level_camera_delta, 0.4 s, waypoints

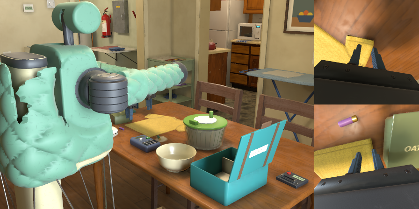R -185 664 1970, 0 100 1, -63 0 78, 29. L -61 663 2173, 0 100 0, 34 0 94, 29. Base. Camera 720, 0 28 96, 100 1 0

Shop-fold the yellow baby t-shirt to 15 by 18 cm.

R497541500 L501542501 B500500500
